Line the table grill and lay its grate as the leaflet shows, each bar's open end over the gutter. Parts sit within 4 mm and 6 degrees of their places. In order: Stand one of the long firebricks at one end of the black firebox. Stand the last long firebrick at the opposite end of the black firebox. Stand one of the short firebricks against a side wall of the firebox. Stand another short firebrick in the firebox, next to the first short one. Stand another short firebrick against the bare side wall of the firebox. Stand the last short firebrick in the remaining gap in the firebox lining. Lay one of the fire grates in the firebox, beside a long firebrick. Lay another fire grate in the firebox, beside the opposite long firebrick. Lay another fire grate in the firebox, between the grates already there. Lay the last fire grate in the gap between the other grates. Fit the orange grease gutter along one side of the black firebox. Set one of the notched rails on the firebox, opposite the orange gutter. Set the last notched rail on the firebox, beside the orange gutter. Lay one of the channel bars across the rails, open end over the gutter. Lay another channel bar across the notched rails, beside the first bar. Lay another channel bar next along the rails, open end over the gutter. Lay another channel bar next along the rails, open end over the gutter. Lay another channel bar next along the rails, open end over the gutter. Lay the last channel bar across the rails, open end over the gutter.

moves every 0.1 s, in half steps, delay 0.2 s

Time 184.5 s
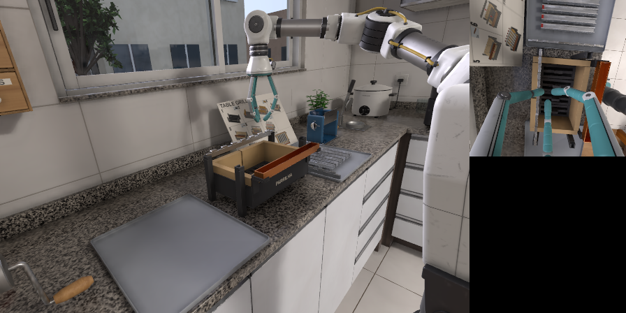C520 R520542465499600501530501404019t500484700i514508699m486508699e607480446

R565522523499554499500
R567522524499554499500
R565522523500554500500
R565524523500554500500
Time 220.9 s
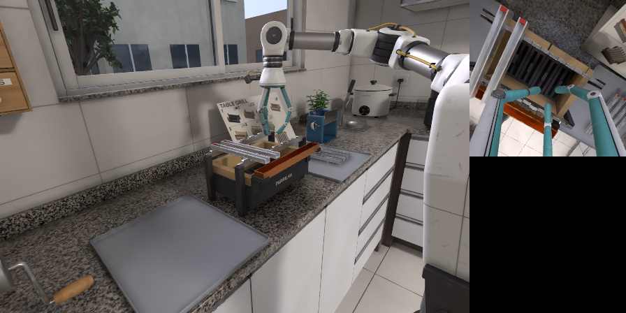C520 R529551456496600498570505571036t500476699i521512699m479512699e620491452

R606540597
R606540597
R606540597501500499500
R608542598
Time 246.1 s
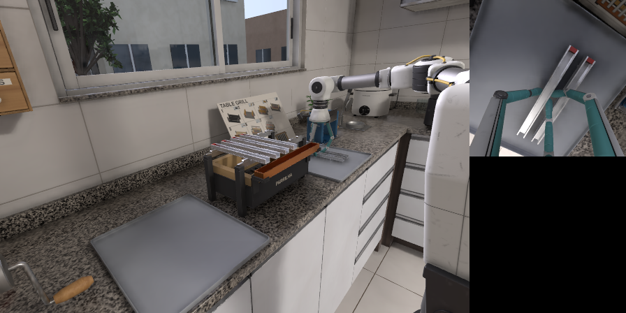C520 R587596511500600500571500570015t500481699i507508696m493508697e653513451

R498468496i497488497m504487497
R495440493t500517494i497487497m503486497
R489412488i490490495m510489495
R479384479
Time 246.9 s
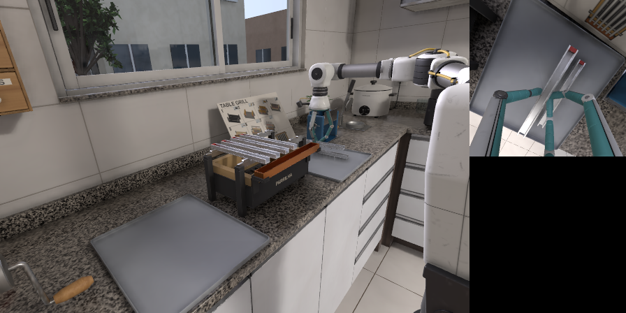C520 R584577508499600500571500570013t500481699i505508696m495508697e653506451

R413396415
R404412407496500502500
R398426401
R393436400496500502500
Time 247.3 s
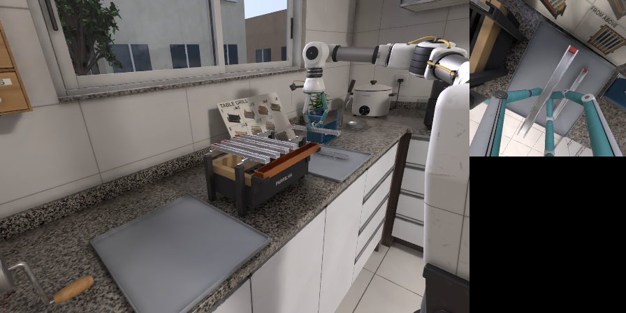C520 R574562499499600499571501570013t500481699i505508696m495508697e649500451

R392446396
R390450395497500503500e434468503
R387456392
R387466392
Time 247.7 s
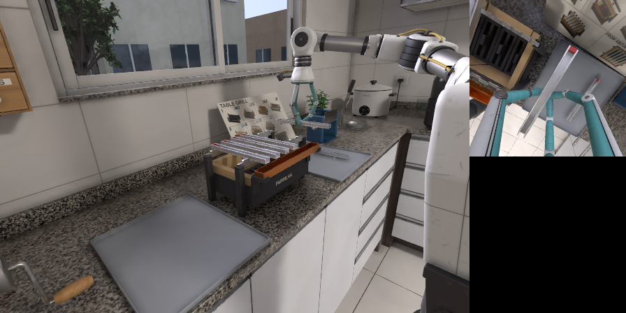C520 R558551484498600498571503570013t500481699i505508696m495508697e640495452

R389478393497500503500
R401498404
R420518421
R447528445
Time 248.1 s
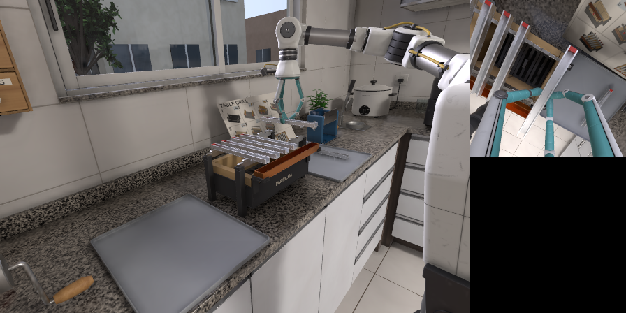C520 R541546468497600497571504570013t500481699i505508696m495508697e628490452

R470530468
R488522484
R495514493
hold
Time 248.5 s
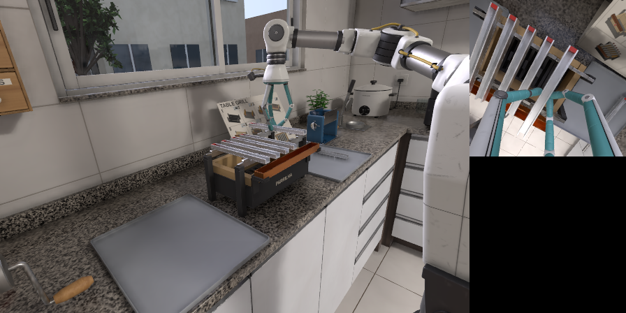C520 R530549458496600496571505570013t500481699i505508696m495508697e620491452

R500500497
hold
hold
R500500497
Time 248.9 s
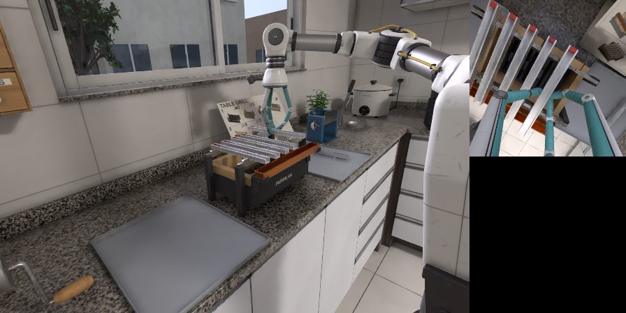C520 R530551458496600496571506570013t500481699i505508696m495508697e620492452

R498504496503500500500
R498508496
R498512496
R498516496501502499500
R500520497
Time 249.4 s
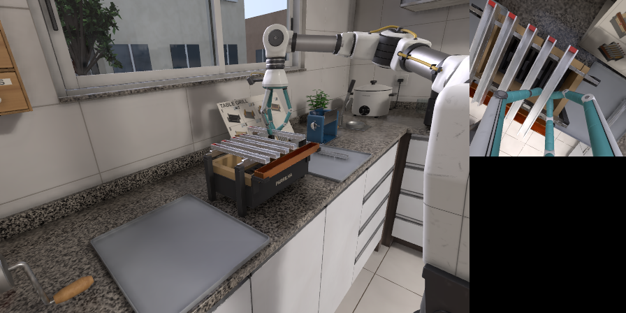C520 R530552458496600497571505570013t500481699i505508696m495508697e620492452

R500520497
R500516497
R498510496
R498506496
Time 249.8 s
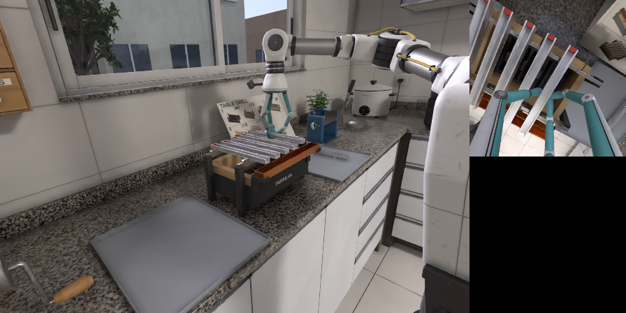C520 R530556458497600497572504570013t500481699i505508696m495508697e620494453

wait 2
Rt500512496i493491496m507491496
Rt500504499i498497499m502497499
Rt500499500i501500500m499500500
Rt500499500i501501500m499501500
Rt500499500i502501500m498501500
Rt500498500i502501500m498501500
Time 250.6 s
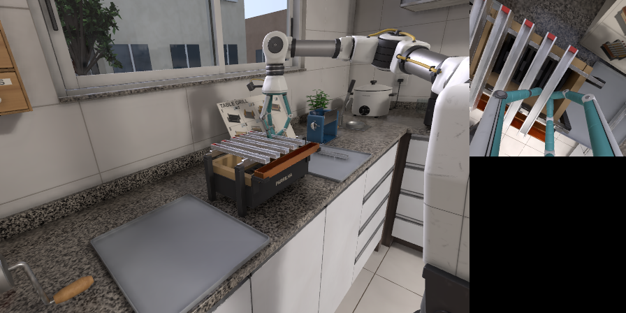C520 R530557458497600497572504569016t500479699i506509697m494509697e620494453

Rt500495500i507502501m493502501
Ri511502502m489502502
Rt500498500i510502502m489502502
Rt500501501i507501502
R500496497t500502501i504500501m496500501
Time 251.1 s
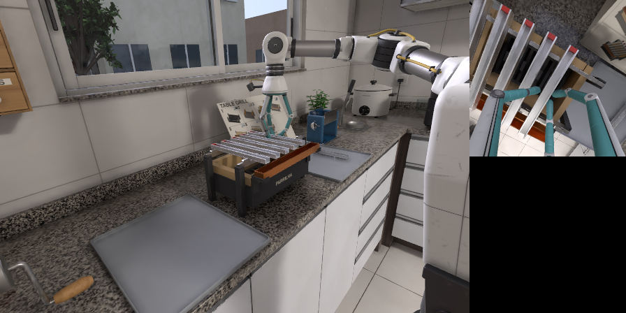C520 R530557458497600497572504570027t500474699i513511698m487511698e620494453

R500486497
R501472499t500499500i503501500m497501500e504484496
R507448504t500498500
R518432513m498501500
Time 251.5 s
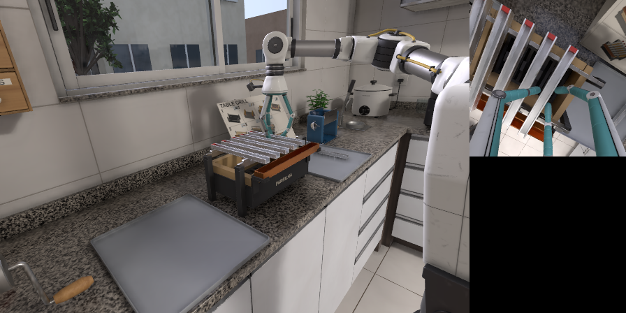C520 R530557458497600497572504569035t500476700i520512699m480512699e620494453

R539436532
R563452553
R582480573501500499500
R597504586
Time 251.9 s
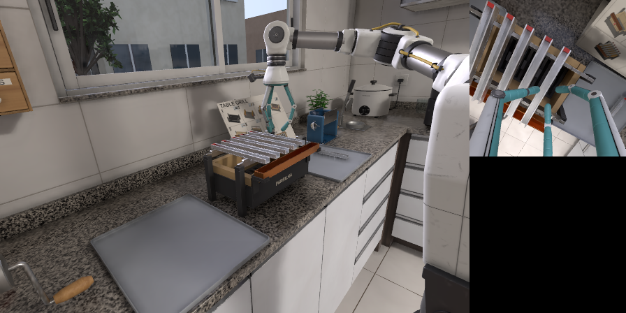C520 R532549460497600497572504570039t500474700i522513699m478513699e622490452

R603526592
R605540593503500497500
R605546593e572528497
R605550593
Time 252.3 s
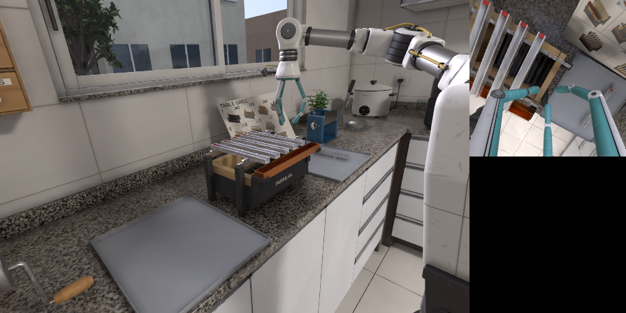C520 R545548472497600498572504570039t500474700i523513699m477513699e632492452

R603552592503500497500
R603554592
R600556592
R602560590503498497500
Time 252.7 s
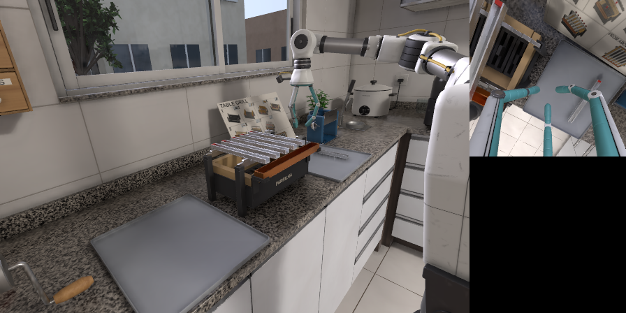C520 R563556489498600498572503570039t500474700i523513699m477513699e645498451

R599564588
R597570586
R593580582
R587586577
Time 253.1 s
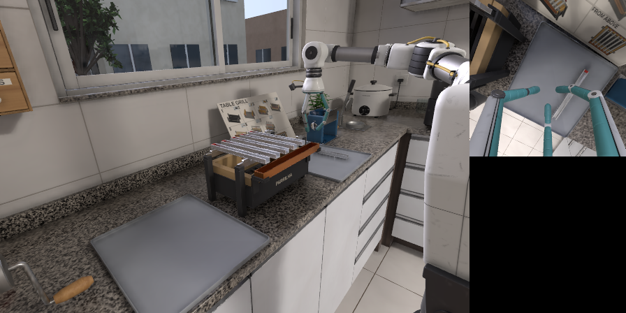C520 R577565501499600499571502570039t500474700i523513699m477513699e650502451

R572590561504500498500e514534502
R552588544
R531570525
R515548510
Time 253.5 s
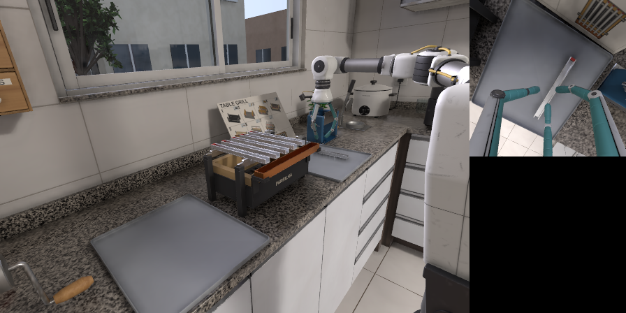C520 R590578514499600499571501570039t500474700i523513699m477513699e653508450

R506528502
R501514499500500500500
hold
hold
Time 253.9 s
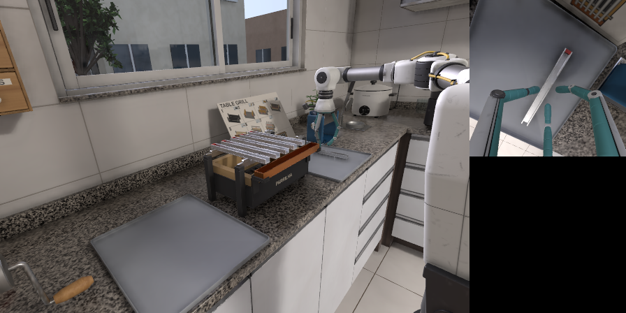C520 R594587518500600500571500570039t500474700i523513699m477513699e654511450

hold
hold
R498504496
R497512495
R497524495
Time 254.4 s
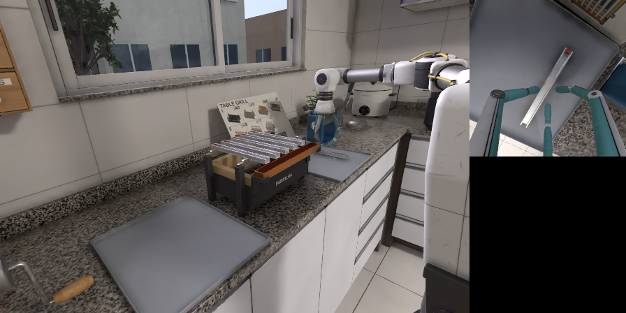C520 R594588518500600500571500570039t500474700i523513699m477513699e654511451

R498530496
R498530496
R500526497t500503500i498499500m502499500
Rt500509500i493496500m507496500
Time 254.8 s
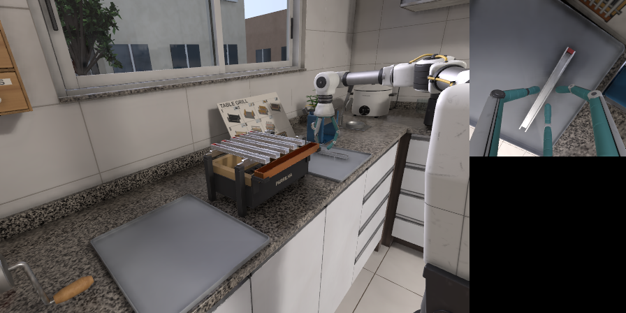C520 R594593518500600500571500570039t500474700i523513699m477513699e654513451

R501510496t500502500i499499500m501499500
Rt500506498i493496498m507496498
Rt500510496i487492495m512492495
Rt500518494i478487492m521487492
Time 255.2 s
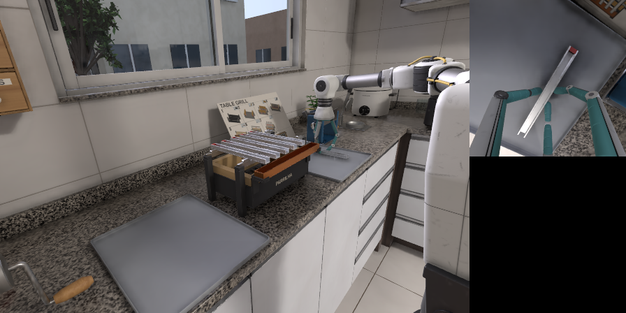C520 R594595518500600500571500570031t500479700i519511699m481511699e654514451

R498496496t500517495i484488494m516489494
Rt500518494i493489497m508489497
Rt500517495i499489498m502489498
R500494497t500516495i492490496m508490496
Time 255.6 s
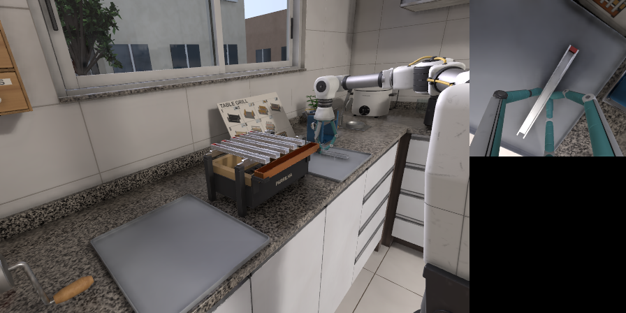C520 R594596518500600500571500570013t500481698i505508696m494508695e654514451

R500484497i491490495
R498470496
R494444492
R488420487
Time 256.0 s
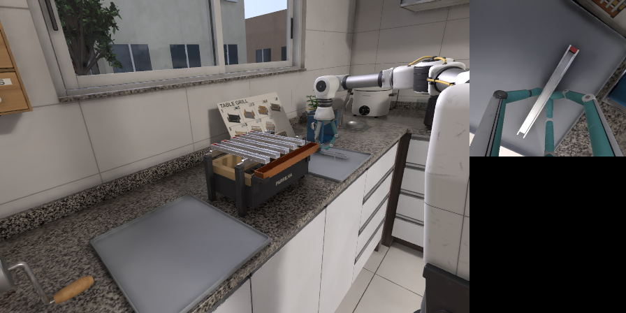C520 R594595518500600500571500570013t500481698i505508696m494508696e654514451

R476394476
R464378463499500501500
R446376447e486452498
R432380432
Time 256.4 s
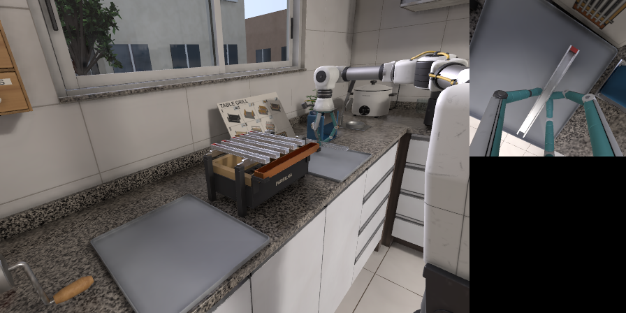C520 R591581515499600500571500570013t500481698i505508696m494508696e654509450

R420394421497500500500
R411404413
R405418408496500502500
R401428404
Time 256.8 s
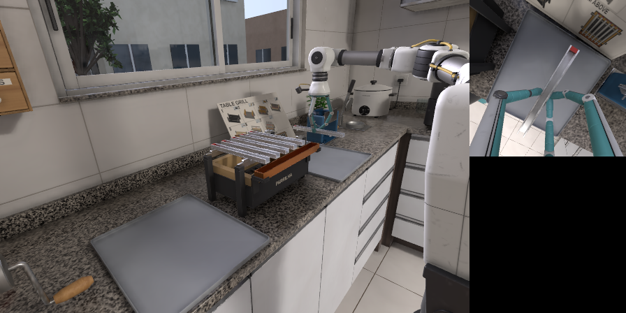C520 R582566506499600499571501570013t500481698i505508696m494508696e652503450

R398438401i493490496
R396442400497500503500e449472506
R395446399e445472505
R393450397497500503500e441470504
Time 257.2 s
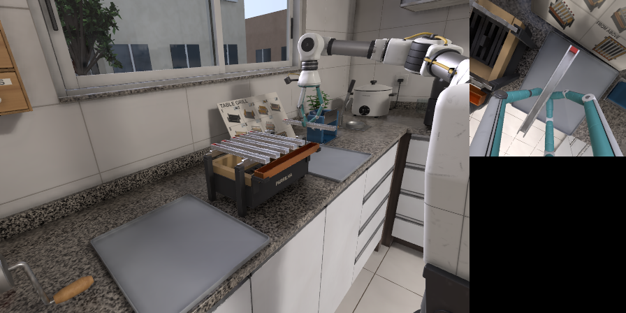C520 R565554490498600498571503570013t500481698i505508696m494508696e644497451

R393456397e436472502
R395466399
R407486409499500501500
R425506425
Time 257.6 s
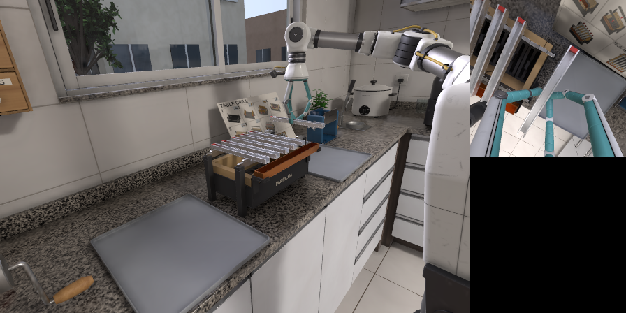C520 R548548475497600497571504570013t500481698i505508696m494508696e634492452

R452520449
R473524470
R489518485
R497510495
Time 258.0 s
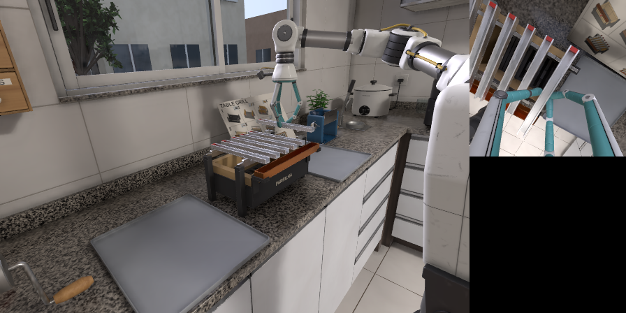C520 R539549466497600497571505570013t500481698i505508696m494508696e628492452

R498504496
hold
hold
hold
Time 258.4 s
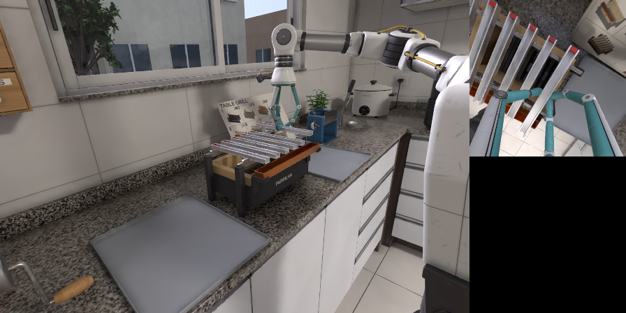C520 R538551466496600497571505570013t500481698i505508696m494508696e627493452

R500500497
R500504497499500501500
R500508497499498501500
R500512497
R498516496
R498520496
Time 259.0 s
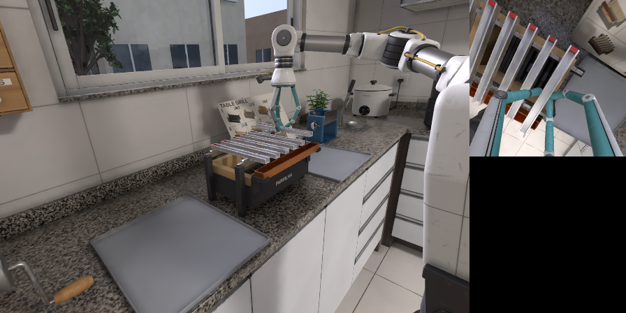C520 R538553466496600496571506570013t500481698i505508696m494508696e628494453

R498518496
R500516497
R500510497
R500506497
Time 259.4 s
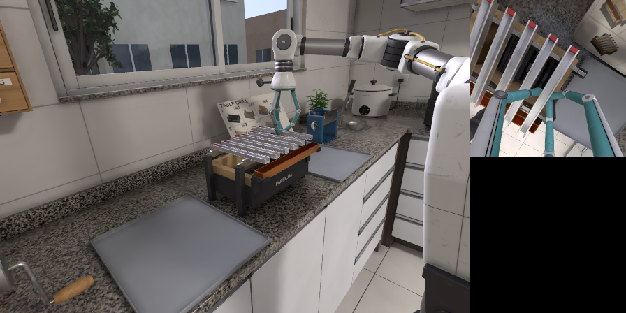C520 R538556466496600496570506571013t500481698i505508696m494508696e628495453

hold
hold
hold
Rt500508498i497495498m504495498
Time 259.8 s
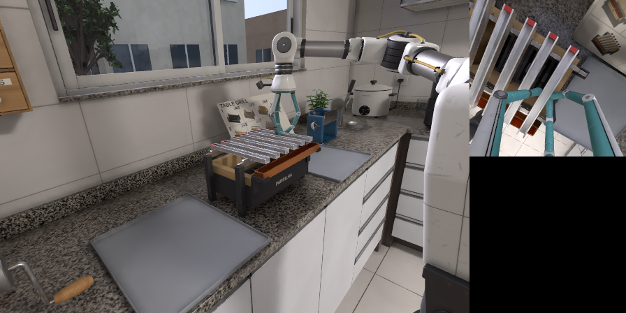C520 R538557466496600496571506571015t500479699i506509696m494509696e628496453

Rt500499500i500500501m500500501
Ri501500500m499500500
Rt500499500i501500500m498500500
Rt500499500i502501500m498501500
Rt500498500i503501500m497501500
Rt500497500i504501500m497501500
Rt500498500i502501500
Rt500499500i507502501m494502501
Rt500501500i508501502m492501502
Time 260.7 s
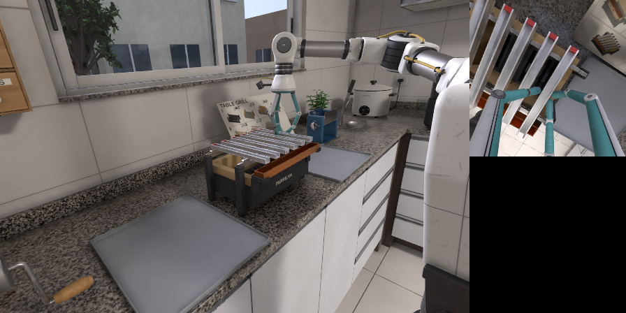C520 R538557466496600496571506571022t500476699i510511696m490511696e628496453

R500492497i509501503m491501503
R500480497t500500501
R507456501t500493501i509503501m491504501
R516428506t500488500i512506500m488506500
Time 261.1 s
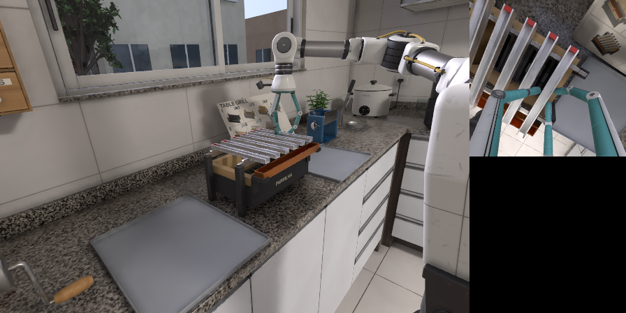C520 R538556466496600496571506571033t500476699i519512699m481512699e628496453

R532406518t500489500e518466489
R547392531m494503500e526460486
R556398539i502501500
R556414536
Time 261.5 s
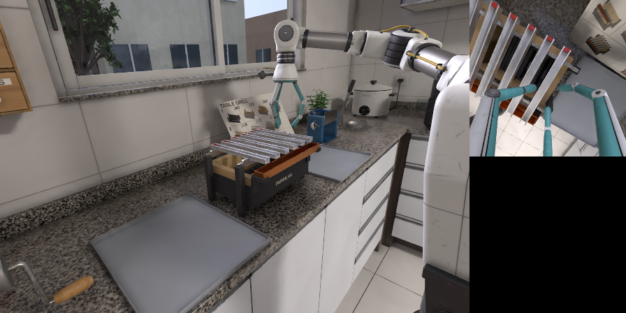C520 R541547468495600496570506571057t500464699i530517699m470518699e629493452

R544442529
R529470518
R516490509
R506502502
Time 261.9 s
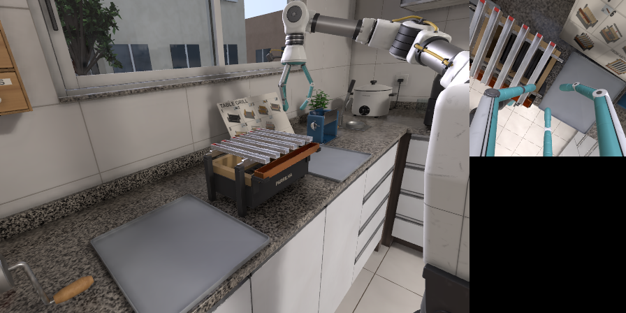C520 R549534473495600496570506571059t500464700i531518699m469518699e633488450

hold
hold
hold
hold
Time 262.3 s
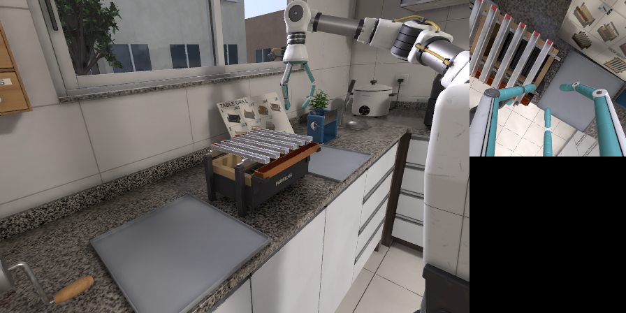C520 R550535475496600496571506571059t500464700i531518699m469518699e634488450

hold
hold
hold
hold
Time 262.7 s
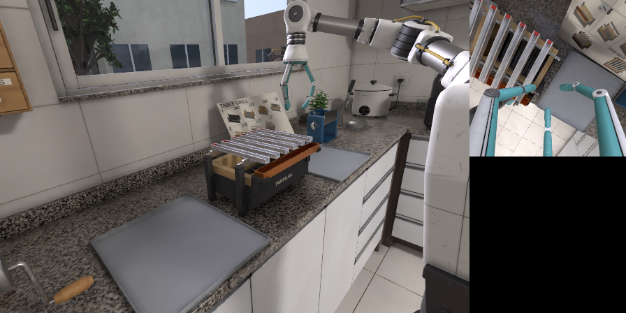C520 R550535475496600496571506571059t500464700i531518699m469518699e634488450

hold
hold
hold
hold
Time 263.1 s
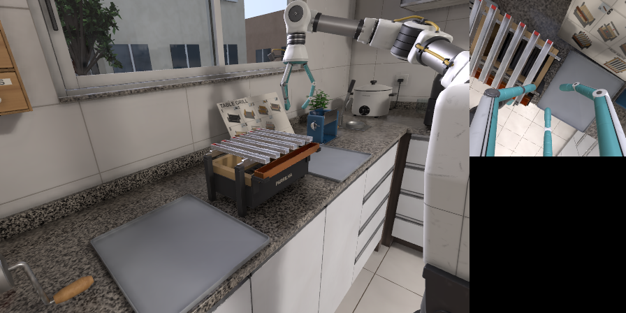C520 R550535475496600496571506571059t500464700i531518699m469518699e634488450

done
